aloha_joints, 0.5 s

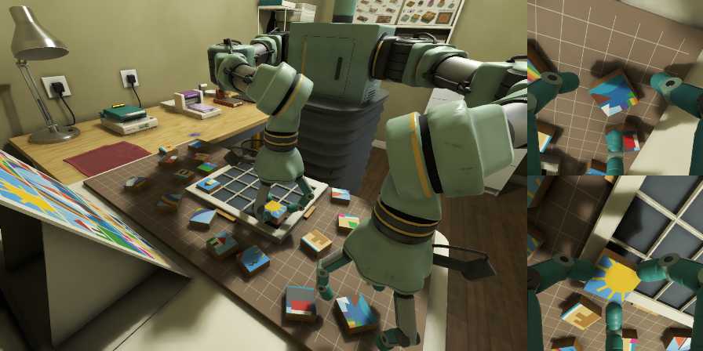R joints 86 -12 -90 58 -127 108 32, 514 140 56, -2 0 -100, -100 -6 2, 46, tips 0 -30 136, 28 14 133, -28 15 133. L joints 88 43 -92 68 -122 104 42, 595 356 53, -1 -1 -100, 64 76 -1, 80, tips 0 48 147, 41 -24 147, -42 -24 147. Torso joints 302. Base. Camera 845 359 377, -68 -52 -52, -63 78 4
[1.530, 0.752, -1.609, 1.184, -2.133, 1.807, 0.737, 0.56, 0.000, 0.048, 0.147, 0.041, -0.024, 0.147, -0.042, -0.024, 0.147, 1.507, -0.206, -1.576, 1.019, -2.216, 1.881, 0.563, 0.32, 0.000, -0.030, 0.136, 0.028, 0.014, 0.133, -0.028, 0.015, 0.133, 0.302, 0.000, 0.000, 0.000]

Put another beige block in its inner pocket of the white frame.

[1.501, 0.746, -1.602, 1.179, -2.135, 1.781, 0.756, 0.45, 0.000, 0.038, 0.140, 0.033, -0.019, 0.140, -0.033, -0.019, 0.140, 1.508, -0.198, -1.581, 1.044, -2.221, 1.882, 0.572, 0.22, 0.000, -0.026, 0.134, 0.014, 0.012, 0.127, -0.014, 0.011, 0.127, 0.302, 0.000, 0.000, 0.000]
